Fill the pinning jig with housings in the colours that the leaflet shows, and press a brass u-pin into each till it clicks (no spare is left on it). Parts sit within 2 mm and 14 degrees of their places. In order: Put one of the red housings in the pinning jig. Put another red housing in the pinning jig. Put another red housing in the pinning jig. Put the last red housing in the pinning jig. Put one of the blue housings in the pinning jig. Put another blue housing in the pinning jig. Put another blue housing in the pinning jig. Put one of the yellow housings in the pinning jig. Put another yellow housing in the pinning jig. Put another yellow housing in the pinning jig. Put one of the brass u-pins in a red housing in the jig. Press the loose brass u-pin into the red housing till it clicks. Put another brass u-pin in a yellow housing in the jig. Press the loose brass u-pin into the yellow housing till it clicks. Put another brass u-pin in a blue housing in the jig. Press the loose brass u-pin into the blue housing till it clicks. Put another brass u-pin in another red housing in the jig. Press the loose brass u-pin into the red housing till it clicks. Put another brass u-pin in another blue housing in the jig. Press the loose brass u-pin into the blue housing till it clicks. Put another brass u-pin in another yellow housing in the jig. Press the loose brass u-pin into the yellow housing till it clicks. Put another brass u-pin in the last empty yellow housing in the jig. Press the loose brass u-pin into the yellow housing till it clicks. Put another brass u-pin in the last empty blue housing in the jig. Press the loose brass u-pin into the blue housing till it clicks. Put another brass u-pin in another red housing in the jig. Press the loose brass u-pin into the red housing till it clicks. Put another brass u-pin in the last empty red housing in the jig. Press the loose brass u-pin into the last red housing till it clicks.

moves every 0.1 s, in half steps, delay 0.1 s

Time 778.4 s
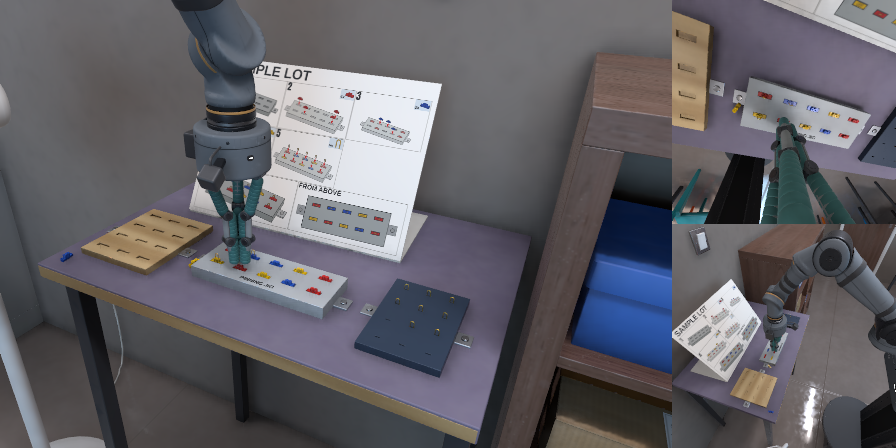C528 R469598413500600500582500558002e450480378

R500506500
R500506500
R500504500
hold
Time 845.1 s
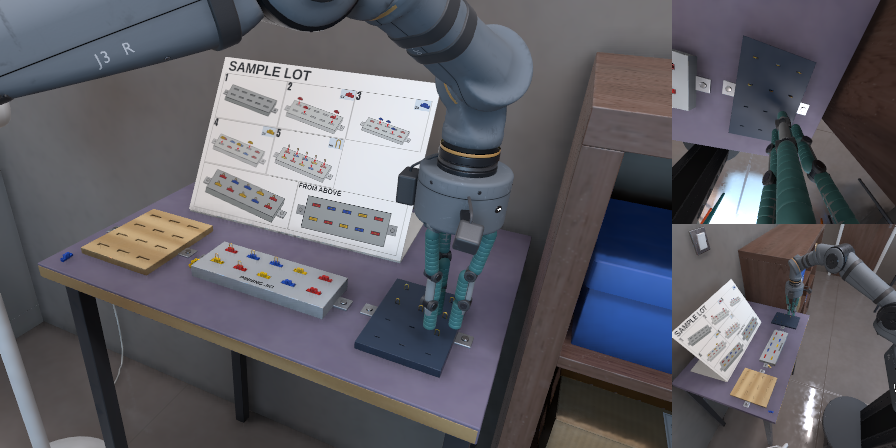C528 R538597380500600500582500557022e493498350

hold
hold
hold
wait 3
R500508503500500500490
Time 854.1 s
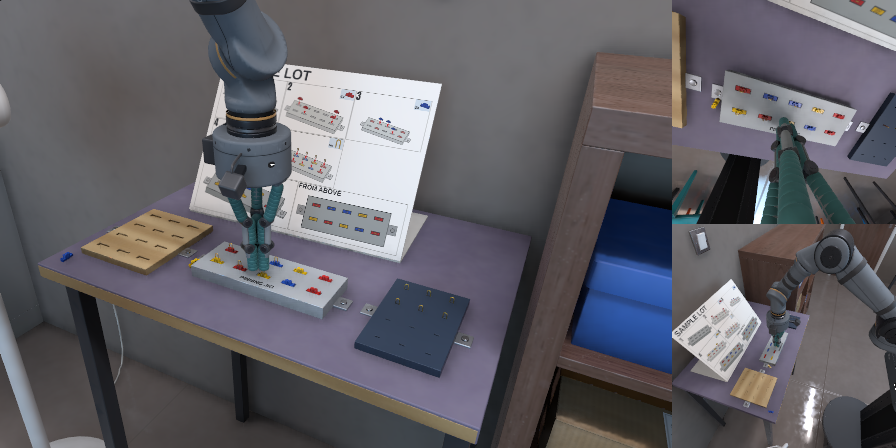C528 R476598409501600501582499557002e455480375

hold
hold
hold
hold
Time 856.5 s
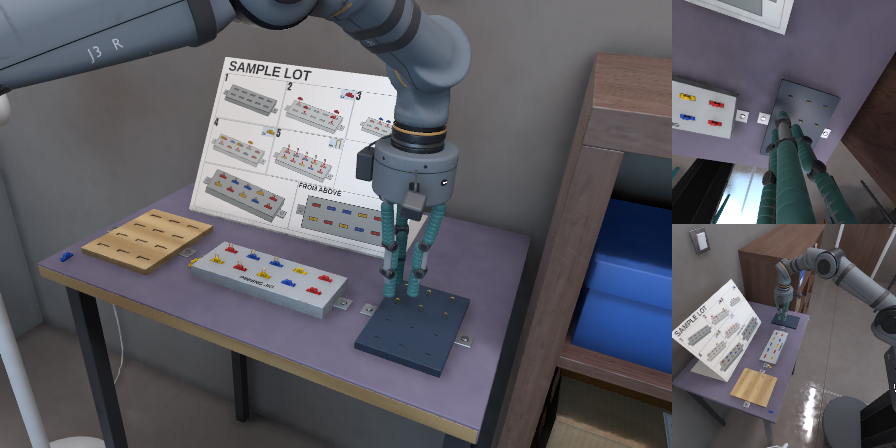C528 R526597396499600500582501557022e485500361

hold
hold
hold
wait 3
R499508502500500500490
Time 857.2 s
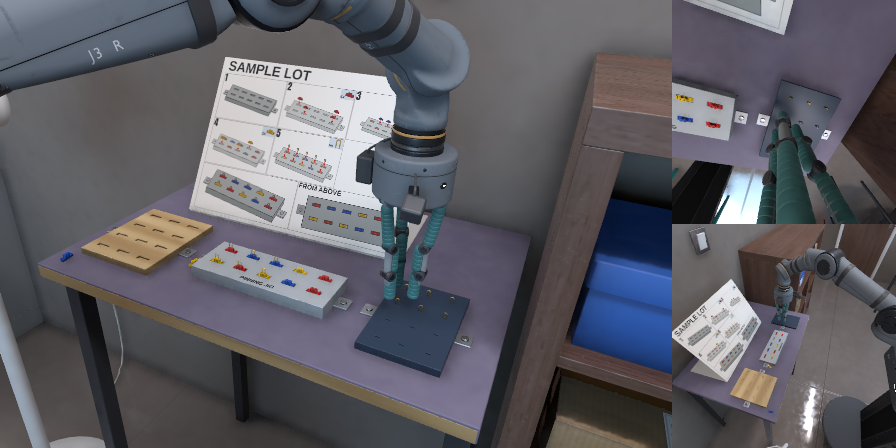C528 R527598396500600500582500557022e485500361

R499516504
R501518506
R502514504
R502510501
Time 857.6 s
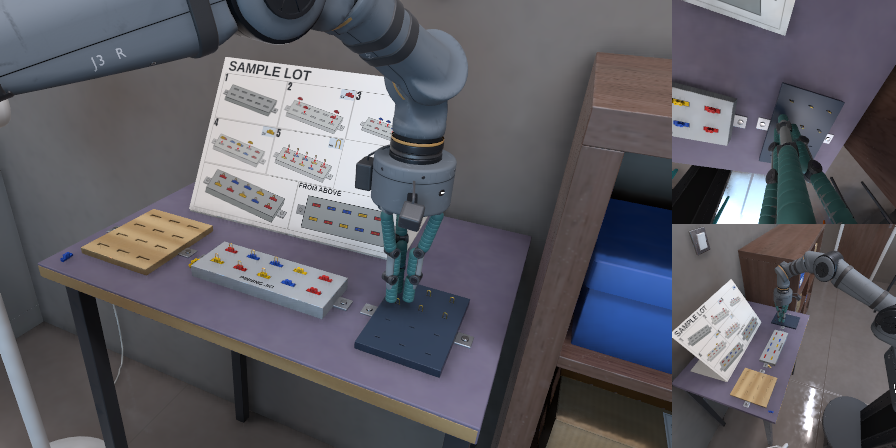C528 R527601397500600500582500557012e486502362

R500508500
R500506500
R500506500
R500504500
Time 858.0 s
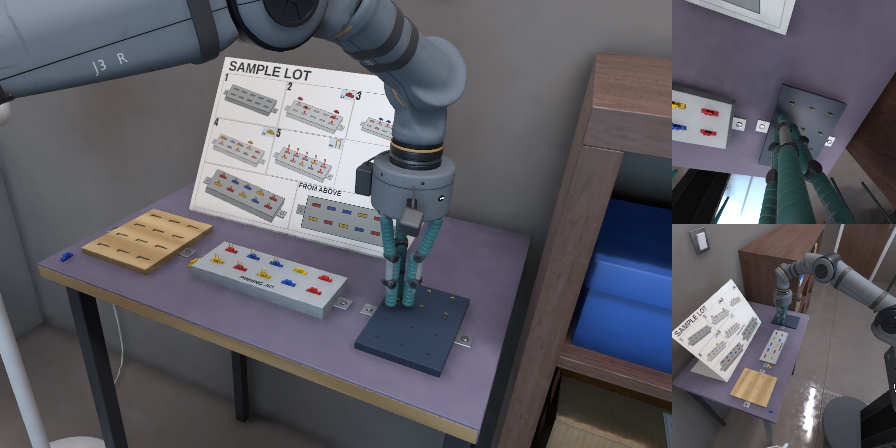C528 R527602397500600500582500557012e486504362

R500504500
hold
hold
R500500500
hold
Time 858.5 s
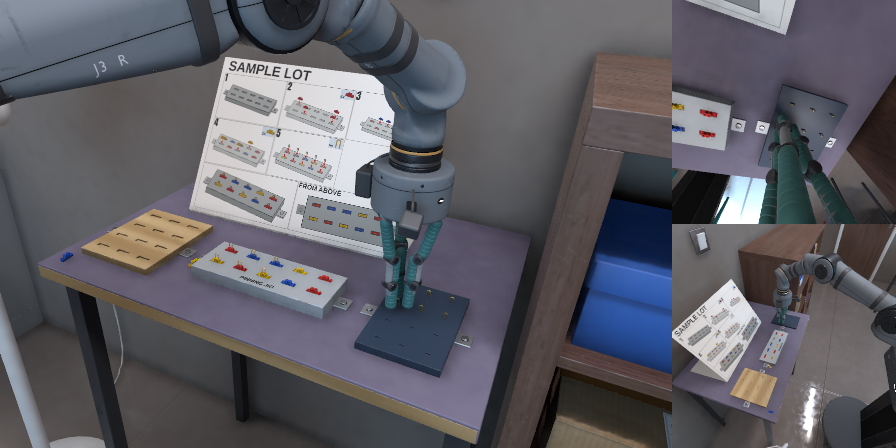C528 R527603397500600500582500557012e486504362

R500500500500500500488
hold
hold
hold
hold
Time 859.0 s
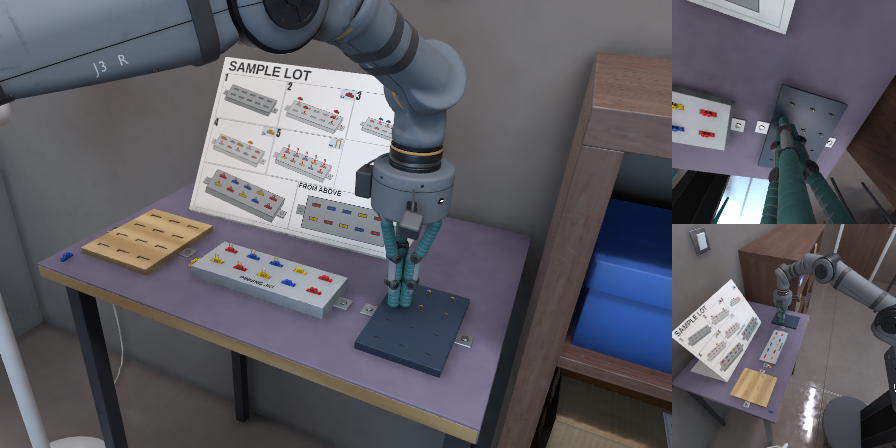C528 R527603397500600500582500557003e486504362

hold
hold
hold
hold
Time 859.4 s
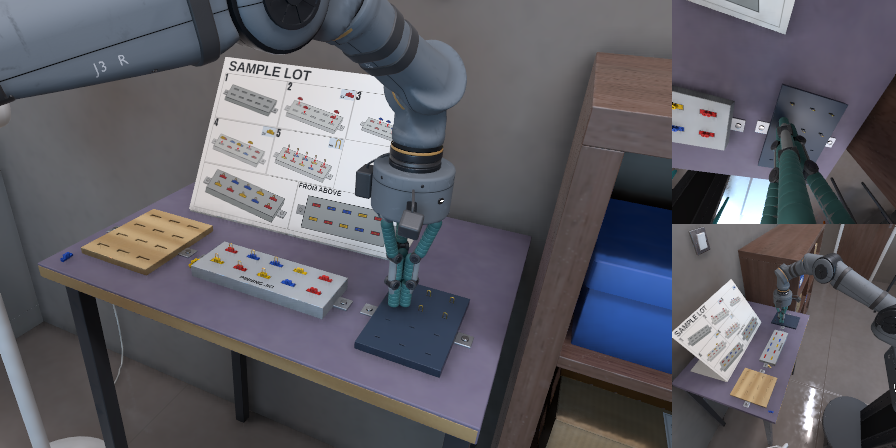C528 R527603397500600500582500557002e486504362

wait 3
R499500502
hold
hold
R499490502
R497478500
R497466500
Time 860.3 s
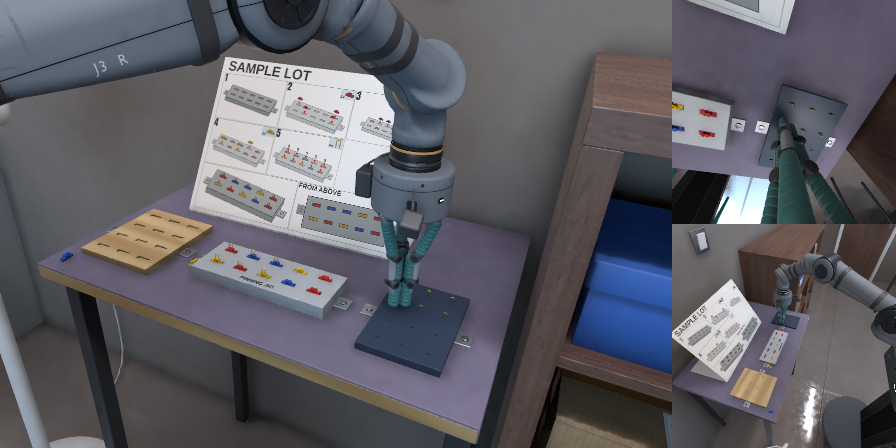C528 R527602397500600500582500557002e486502362

R496462502
R484468507
R463478516
R431488533
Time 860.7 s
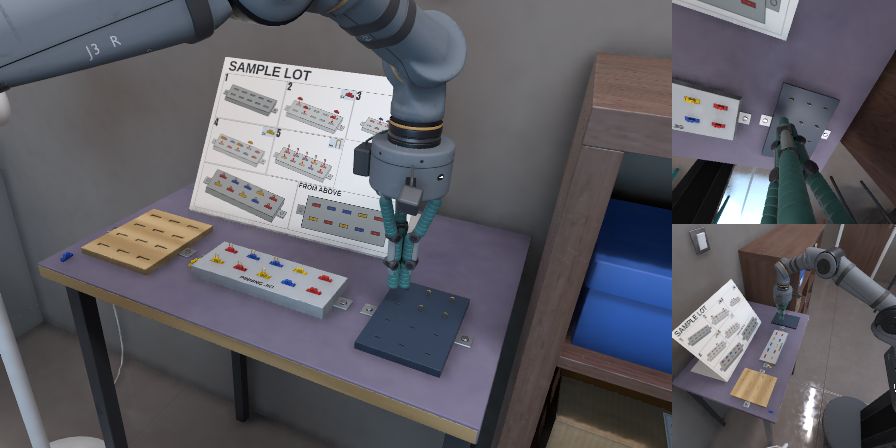C528 R525595398500600500582500557002e484498362

R405496546
R395500551
R399500549
R418500539
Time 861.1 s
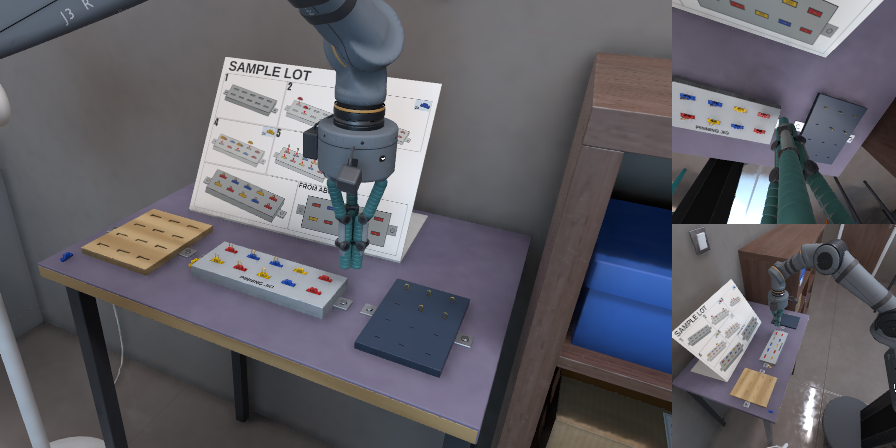C528 R507593407500600500582500557002e473490368

R440500528
R465500517
R484500507
hold
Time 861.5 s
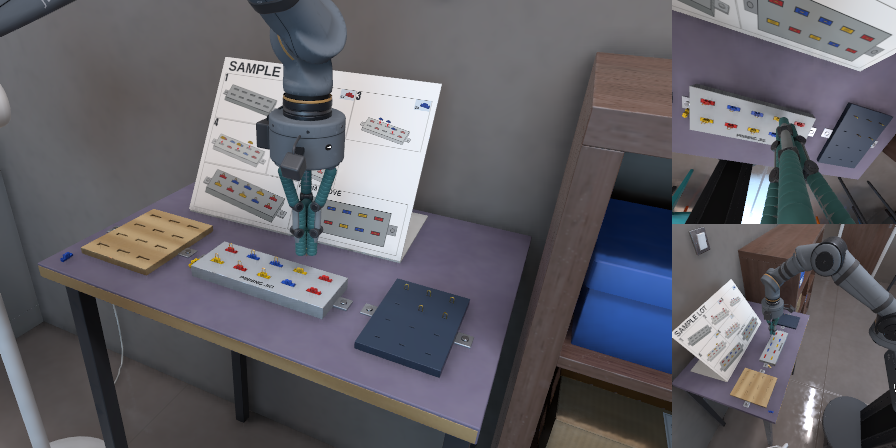C528 R492593414500600500582500557002e464486374

hold
R500500500
hold
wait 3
R498508496
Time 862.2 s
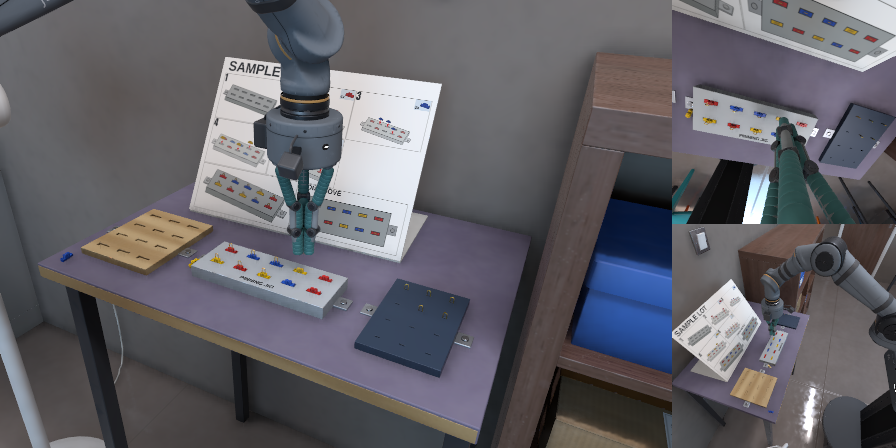C528 R492593414500600500582500557002e464486374

R495514493
R495516493
R497514495
R498510499
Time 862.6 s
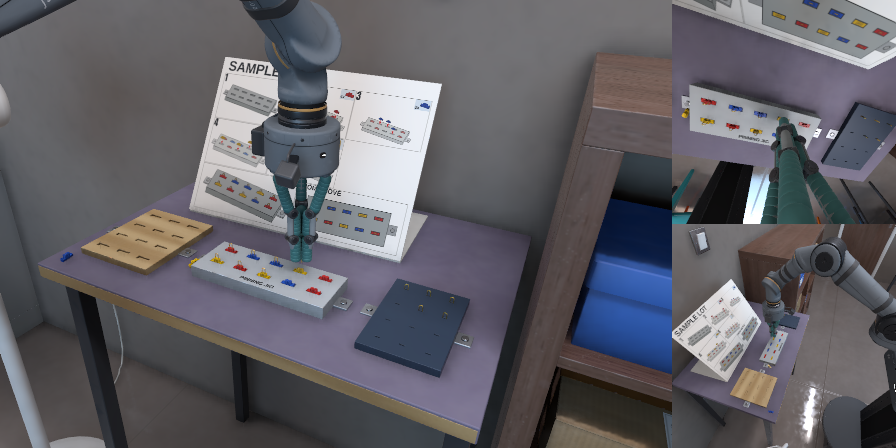C528 R491596412500600500582500557002e464487374

R500508500
R500506500
R500506500
R500504500
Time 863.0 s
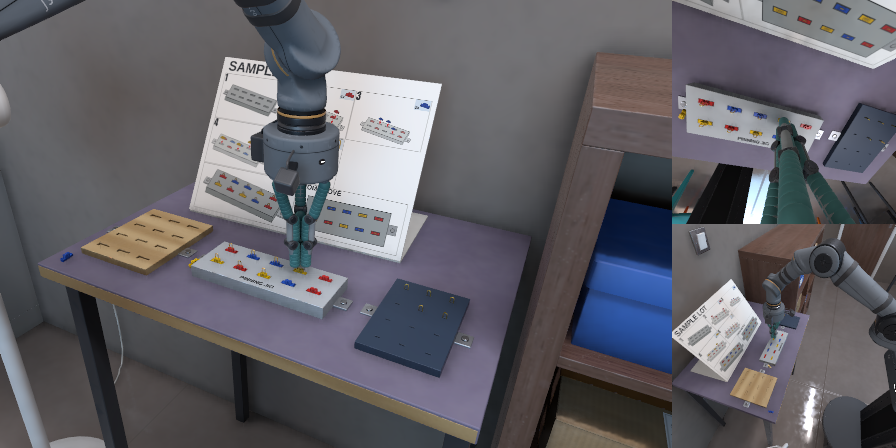C528 R491598412500600500582500557002e464488374

R502504501
R500504500
R500504500
R500504500
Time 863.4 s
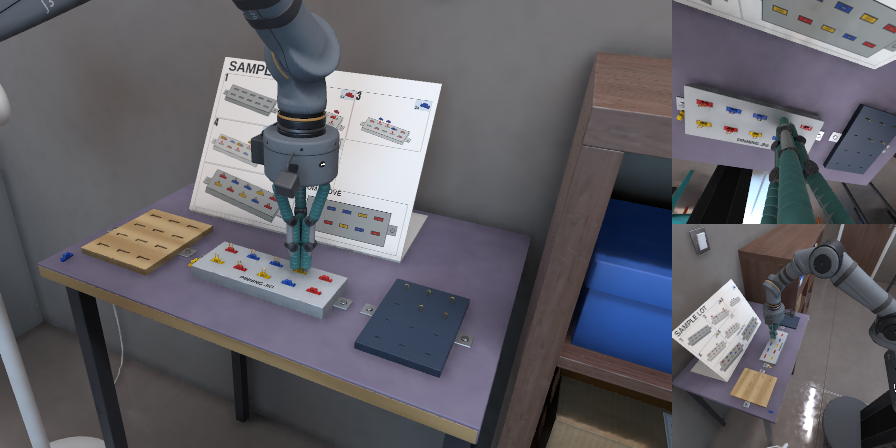C528 R491599412500600500582500557002e464488374

hold
hold
R500498500
R500494500
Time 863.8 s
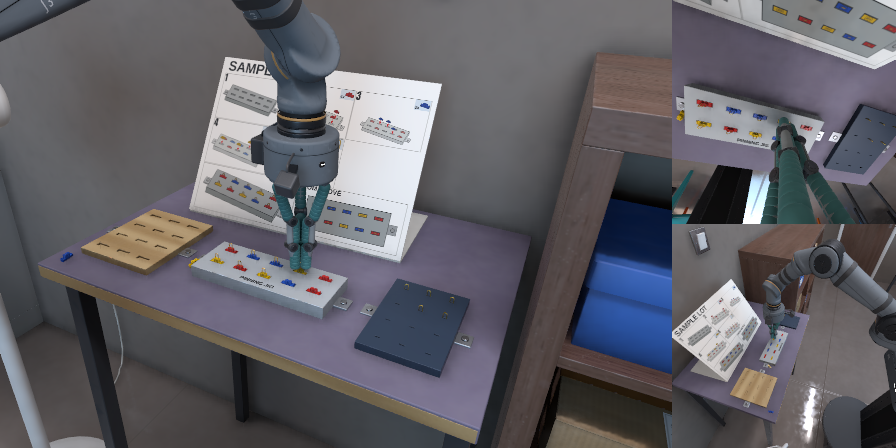C528 R491598412500600500582500557002e464488374

R500494500
R500494500
hold
R500500500
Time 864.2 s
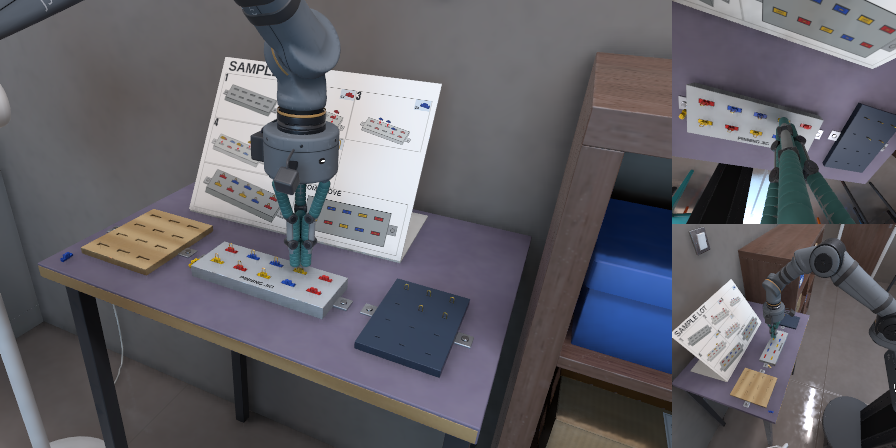C528 R491597412500600500582500557002e464487374

R500504500
R500506500
hold
R500504500
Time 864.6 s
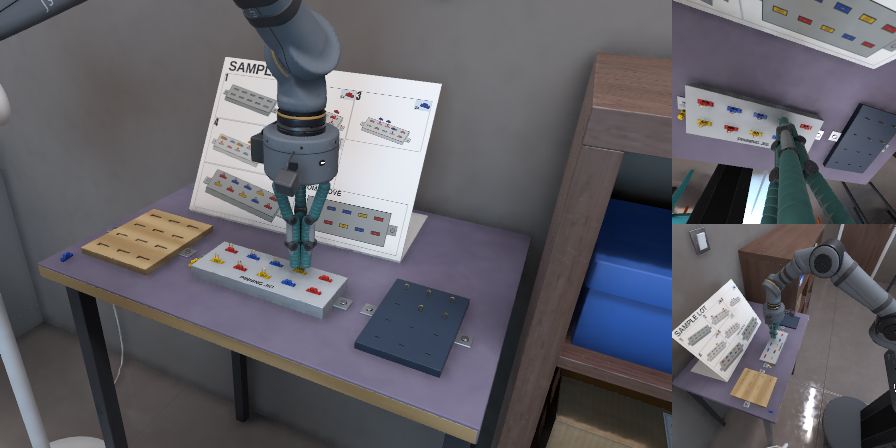C528 R491598412500600500582500557002e464488374

R500506500
hold
R500504500
hold
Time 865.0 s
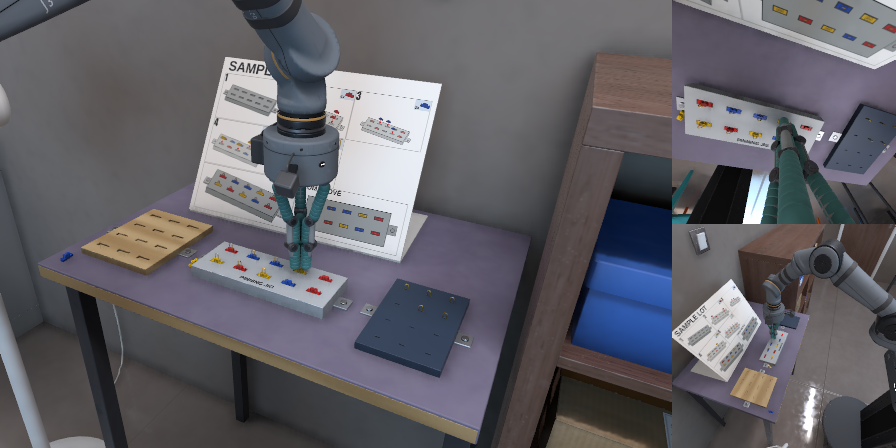C528 R491599412500600500582500557002e464488374

hold
R500500500
R500494500
R500492500
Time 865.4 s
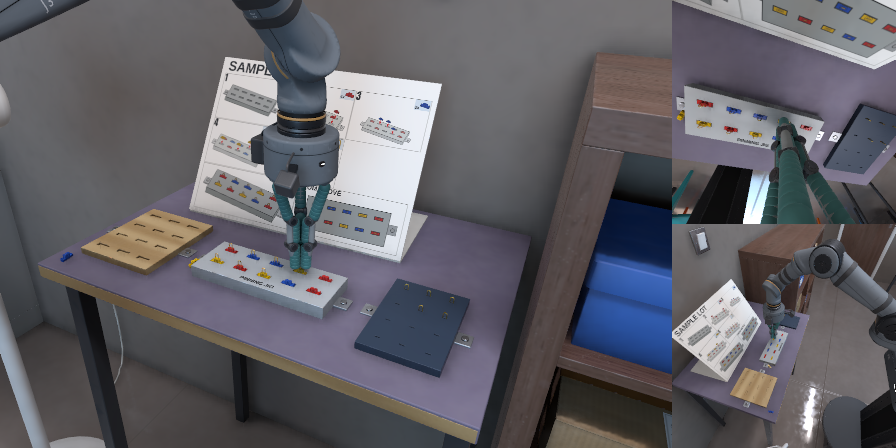C528 R491598412500600500582500557002e464488374

R501494498
hold
R500502500
hold
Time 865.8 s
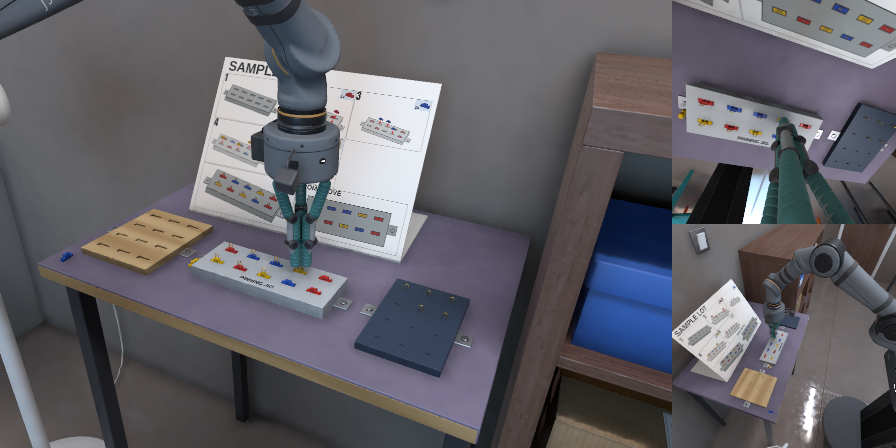C528 R491598412500600500582500557002e464488374

R500504500
R500504500
R500504500
R500506500
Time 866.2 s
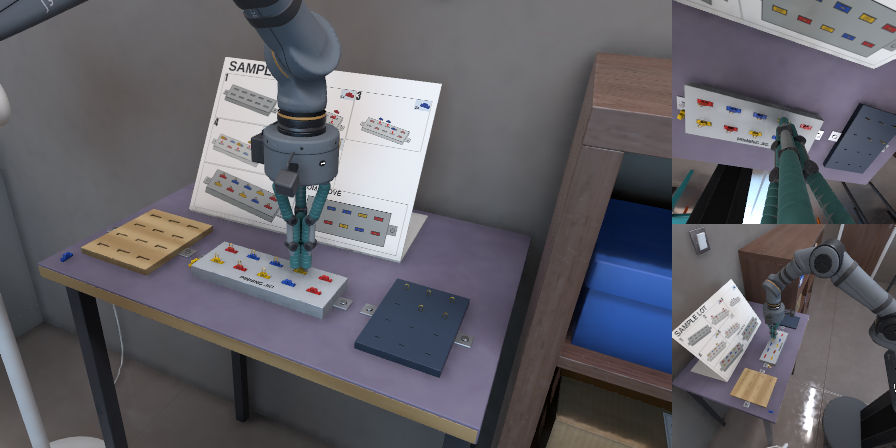C528 R491598412500600500582500557002e464488374

hold
R500504500
hold
hold
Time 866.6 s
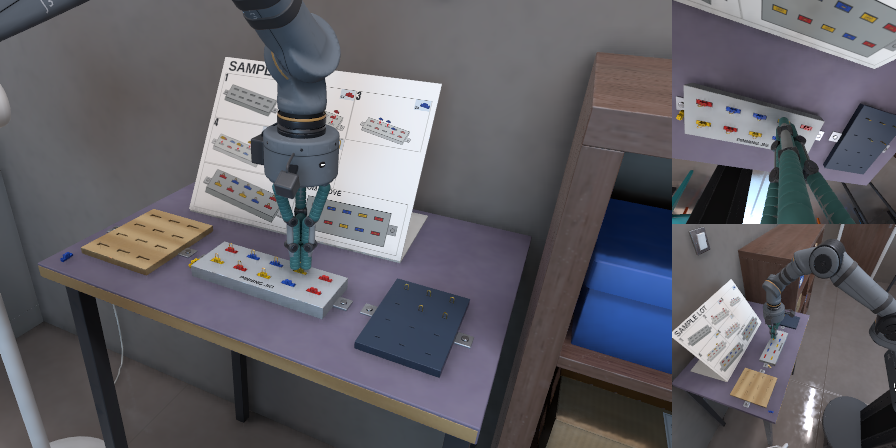C528 R491599412500600500582500557002e465488374

hold
hold
R500498500
R500494500
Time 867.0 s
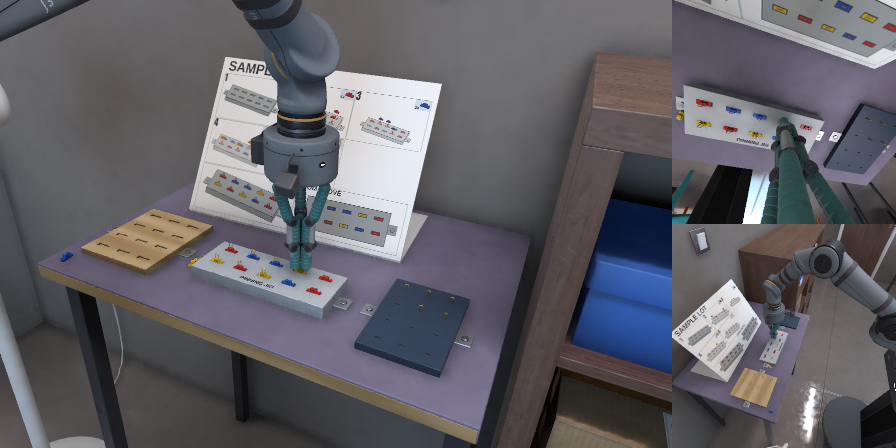C528 R491598412500600500582500557002e465488374

R500490500
R502486501
R503480505
R505476509
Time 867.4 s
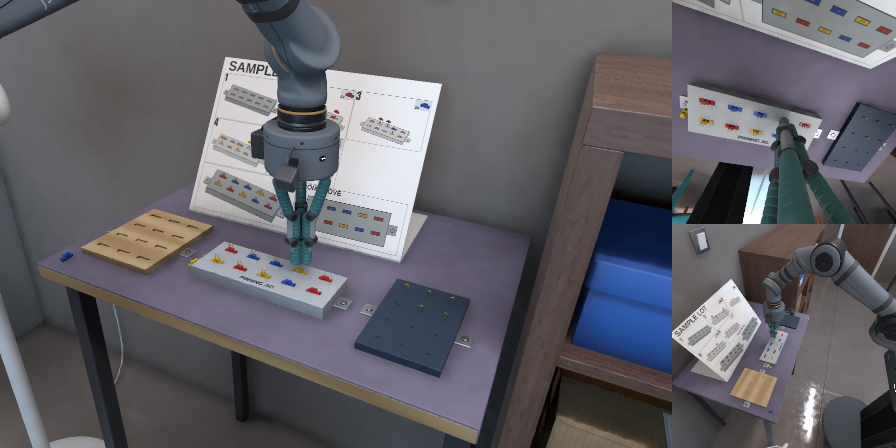C528 R491596412500600500582500557002e464487374

R504484508
hold
hold
hold
hold
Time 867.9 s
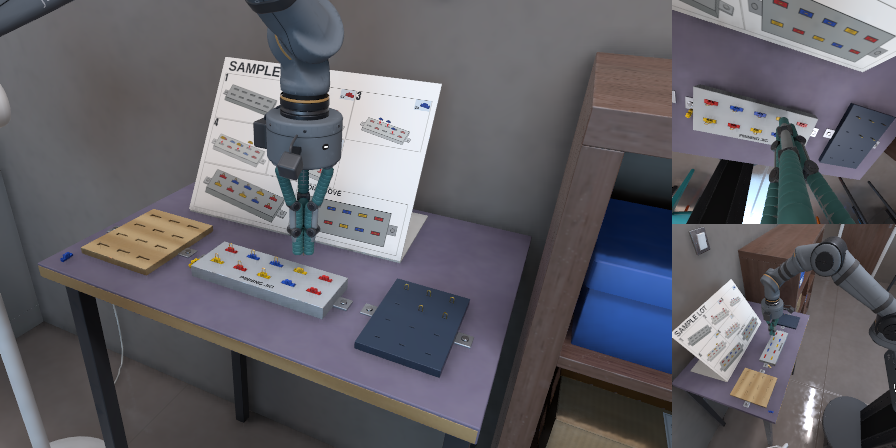C528 R492593414500600500582500557002e464486374

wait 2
R498506496
R496514492
R496516492
R498514496
R498512499
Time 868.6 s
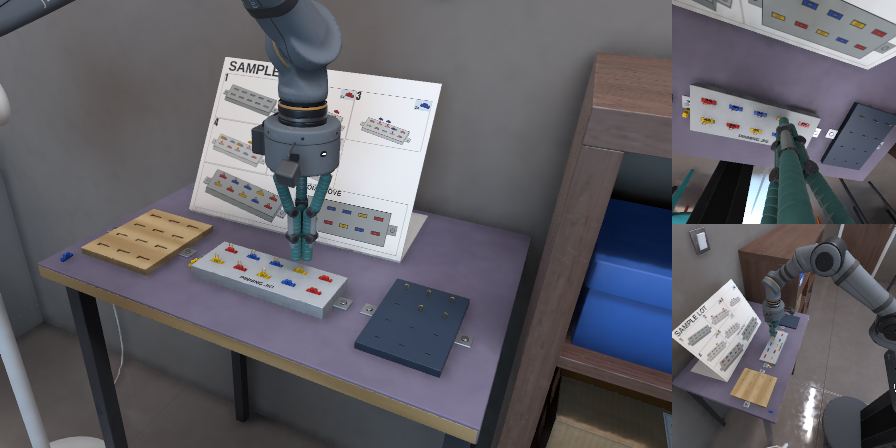C528 R491596412500600500582500557002e464487374

R500508500
R500506500
R500504500
R500504500
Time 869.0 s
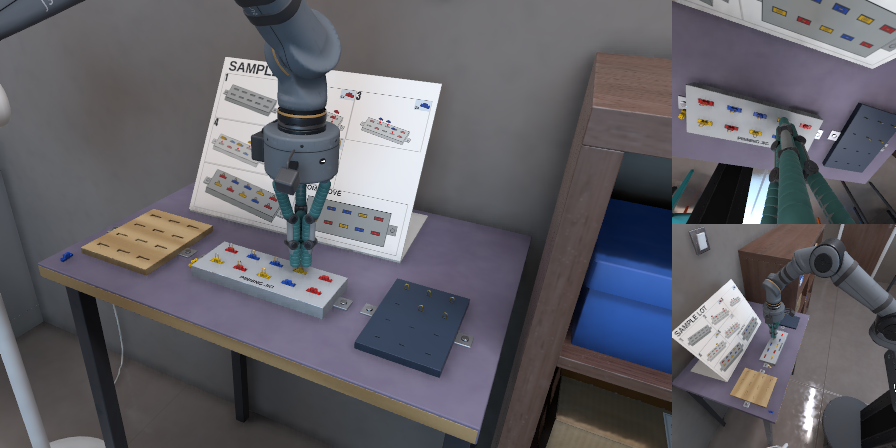C528 R491598412500600500582500557002e464488374

R500506500
R502506501
R502504501
hold
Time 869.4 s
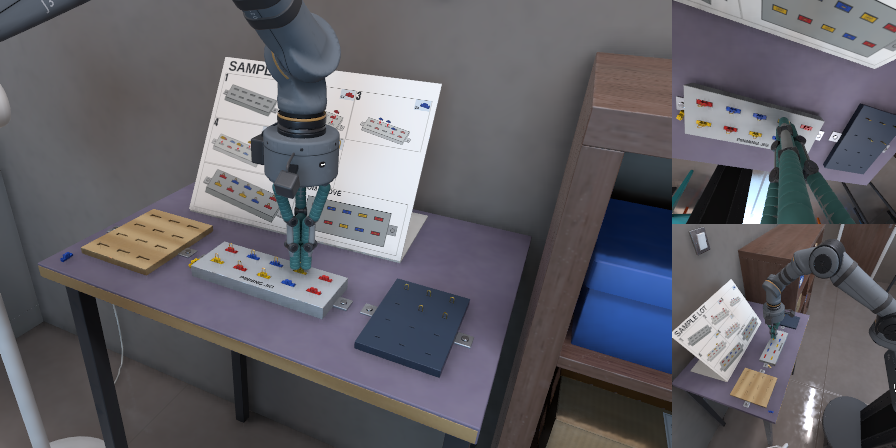C528 R491599412500600500582500557002e465488374

hold
R500500500
R500494500
R500492500
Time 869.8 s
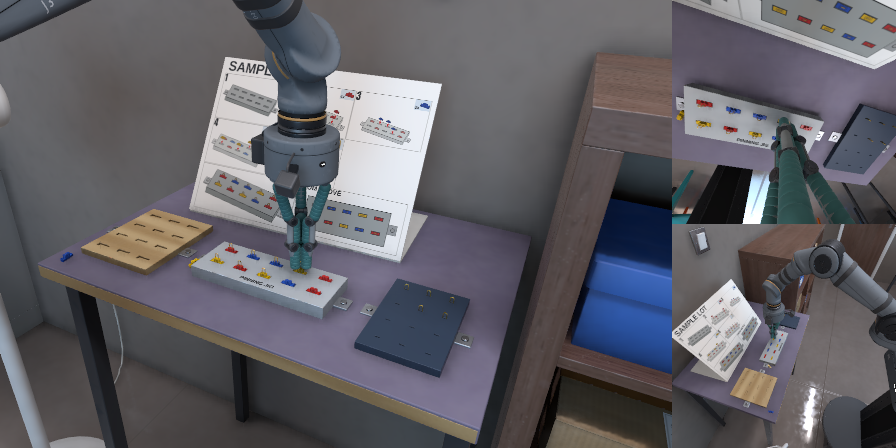C528 R491599412500600500582500557002e465488374

R500494500
hold
R500502500
R500504500
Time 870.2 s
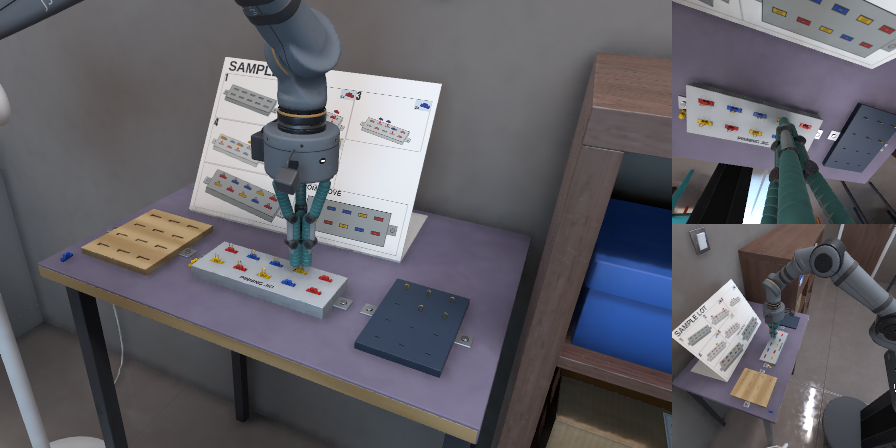C528 R491597412500600500582500557002e464488374

R500504500
R500504500
R500504500
R500504500
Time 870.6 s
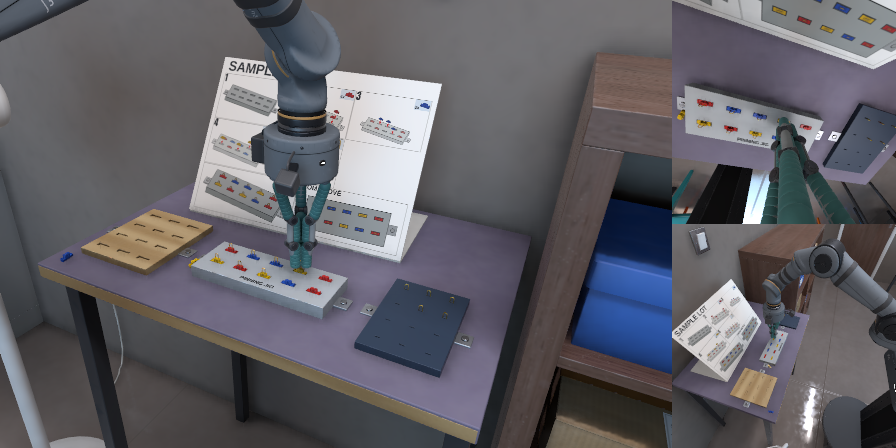C528 R491598412500600500582500557002e464488374

R500504500
R500504500
hold
hold
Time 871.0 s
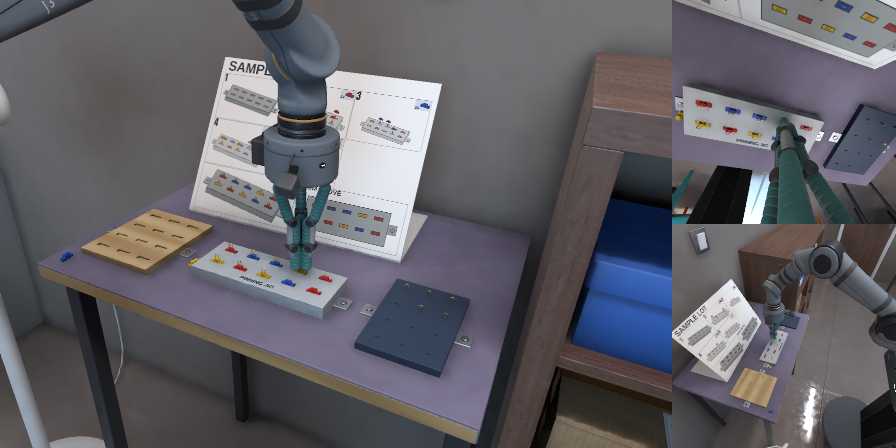C528 R491599412500600500582500557002e465488374

hold
R500500500500500500510
R500500500500500500507
hold
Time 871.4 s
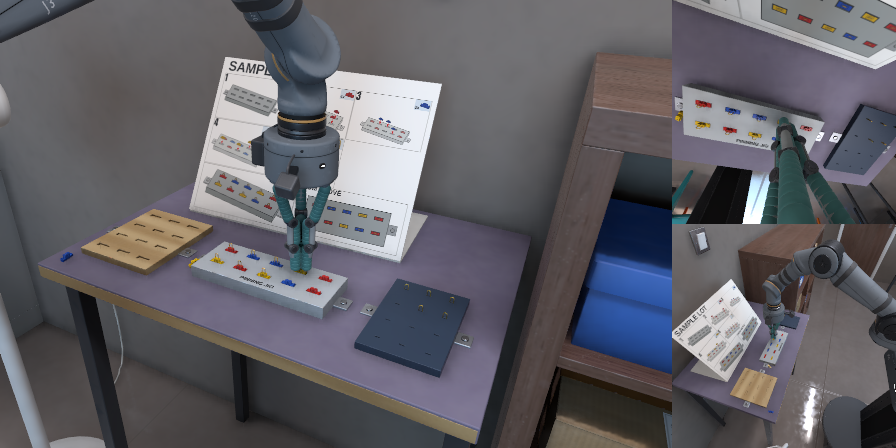C528 R491599412500600500582500557004e465489374

hold
hold
hold
R500492500
R500486500
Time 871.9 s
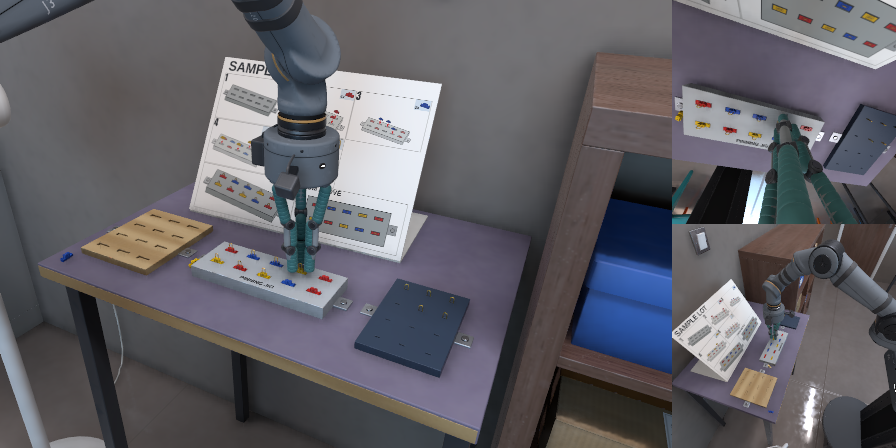C528 R491599412500600500582500557013e465488374

R497486500
R493490502500500500487
R491496505
R491502505
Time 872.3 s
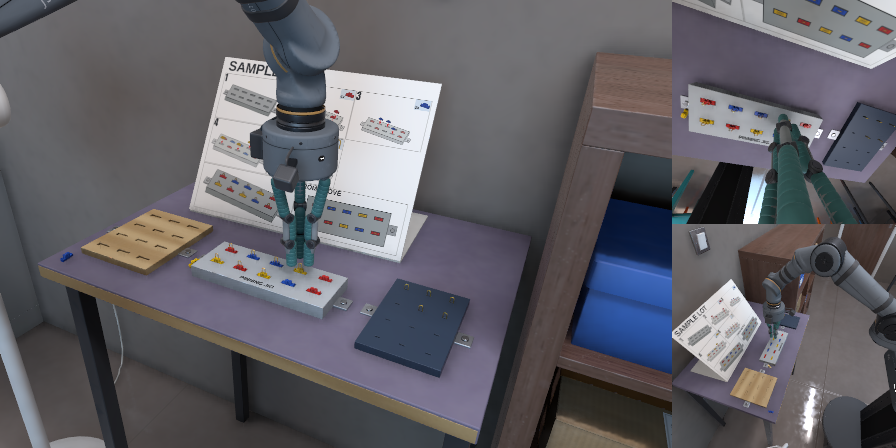C528 R491596412500600500582500557013e464487374

R493504502
R497506500
R500510500
R500512500
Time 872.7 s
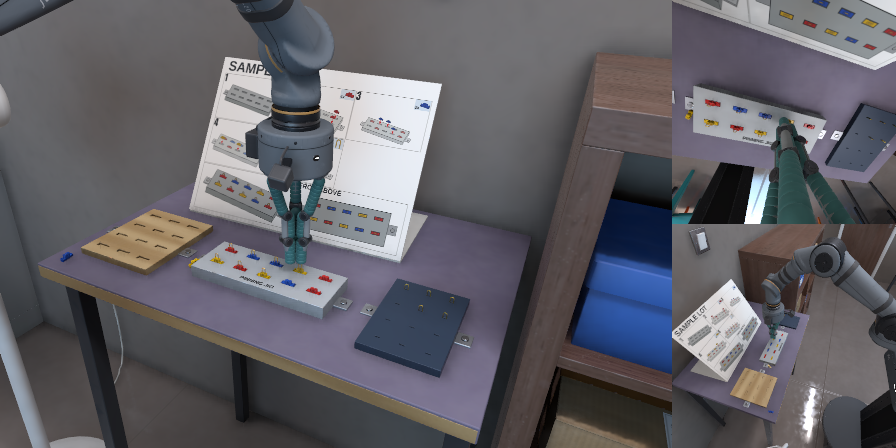C528 R489597413500600500582500557002e463487375

R498510499
R497514497
R497518500
R497520500
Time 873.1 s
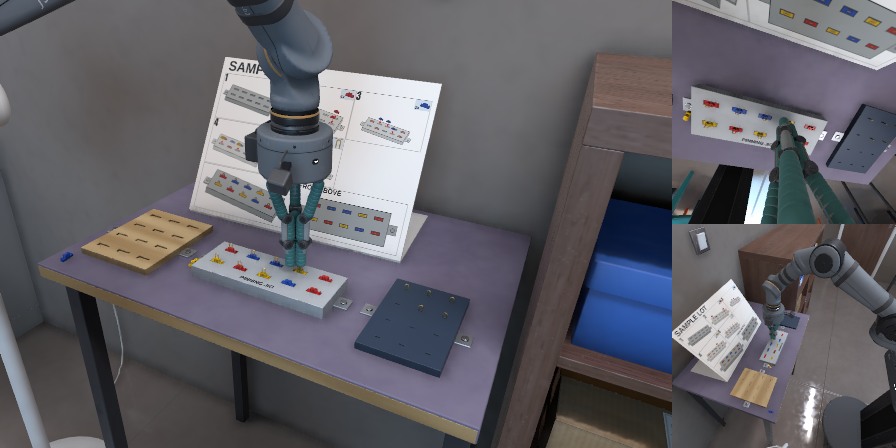C528 R489598413501600500582499557002e463487375

hold
hold
hold
R497508497
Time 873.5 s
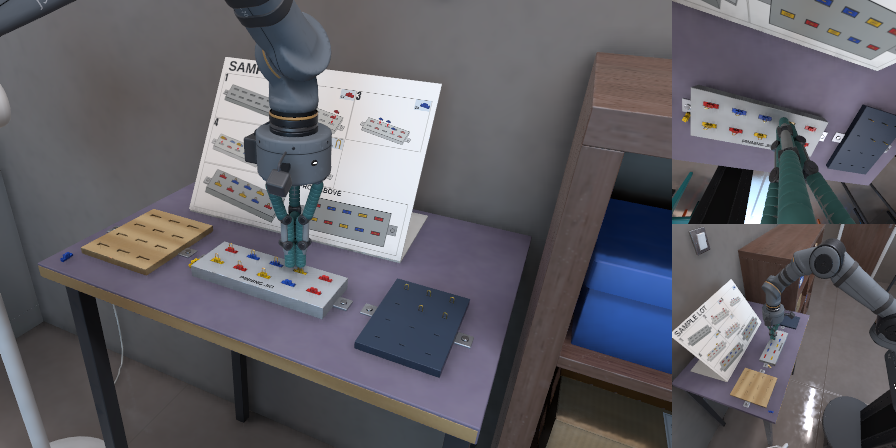C528 R489598413501600500582499557002e463488375

R497500497
R498490499
R504480498500500500520
R516482493500500500500
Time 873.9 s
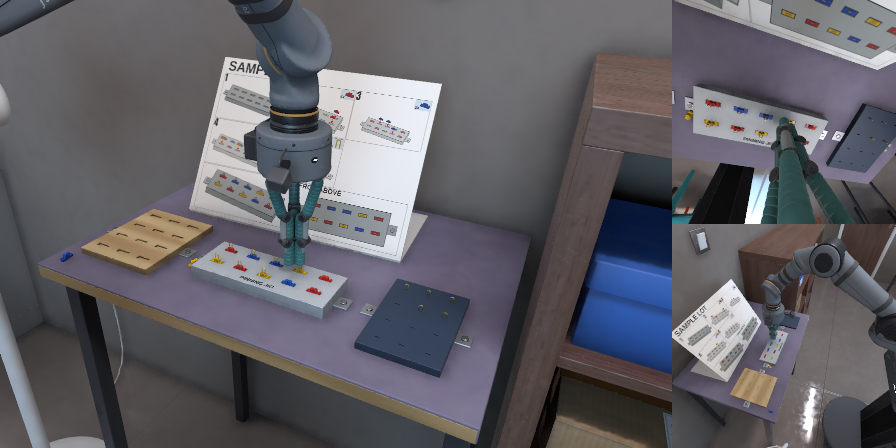C528 R489597413500600500582500557002e463487375

R534490484
R564498470
R591500459
R606500451
